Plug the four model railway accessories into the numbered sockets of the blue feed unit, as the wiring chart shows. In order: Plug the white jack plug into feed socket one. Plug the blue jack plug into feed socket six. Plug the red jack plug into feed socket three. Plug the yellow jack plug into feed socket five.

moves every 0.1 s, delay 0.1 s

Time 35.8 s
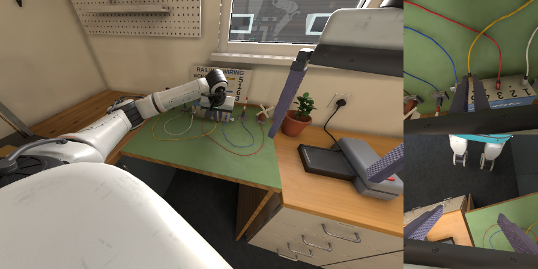C541 R546548286500600500424500565128e586494224 L520604392513587547404500527011e442563338

L503503512e506503500
L501502507e503505499
L501501503e502501500
Le501500500
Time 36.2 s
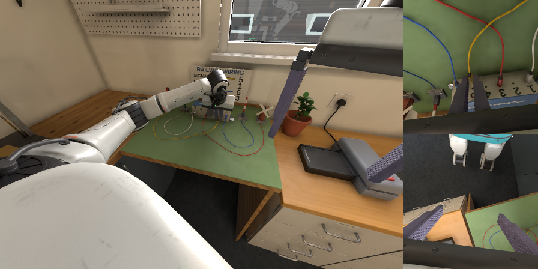C541 R546548286500600500424500565128e586494224 L521605395514587548404500527011e443564338

hold
hold
L499500501
L500500502
L501500503
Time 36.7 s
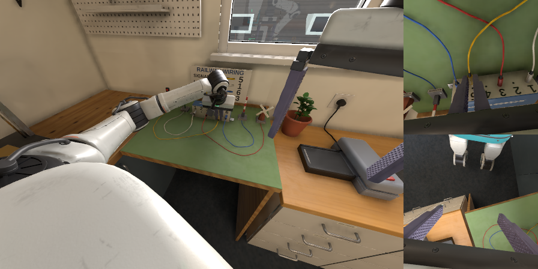C541 R546548286500600500424500565128e586494224 L521605396514587548404500527011e444564338

L501500504501501501500
L501500505
L502499505500500500500
L502499505
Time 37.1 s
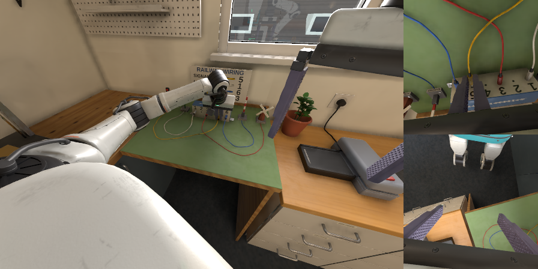C541 R546548286500600500424500565128e586494224 L522605397513586549404499528011e445563338

L502500505
L501500506
L502500507
L502500508
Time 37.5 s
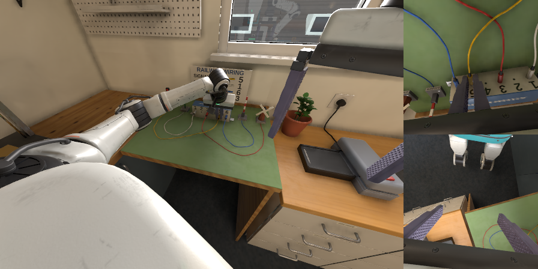C541 R546548286500600500424500565128e586494224 L522605399513587548404500527011e446563338

L502500508
L502500509
L502500511
L503500512
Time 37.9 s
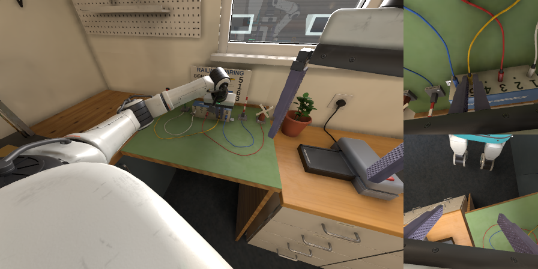C541 R546548286500600500424500565128e586494224 L523605401513587547404499527011e448563339

L501500506
L501500504
L500500502
L499500499
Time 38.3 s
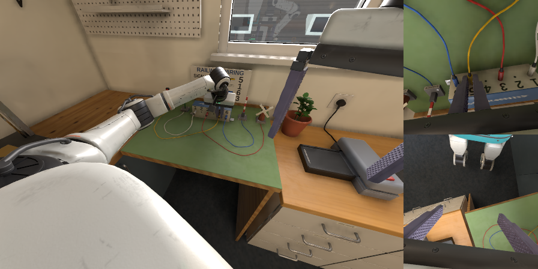C541 R546548286500600500424500565128e586494224 L523605401513587547404499527011e448562338

L499500498
hold
hold
hold
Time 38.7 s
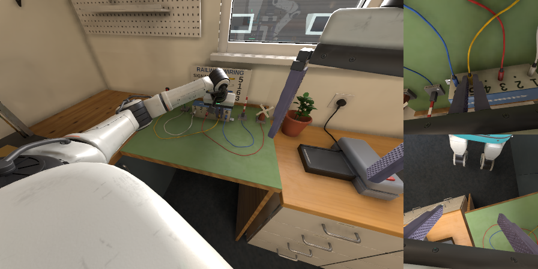C541 R546548286500600500424500565128e586494224 L523605401514586549404500527011e446563338

L500500500500500500500
hold
hold
hold
L500500499500500500516
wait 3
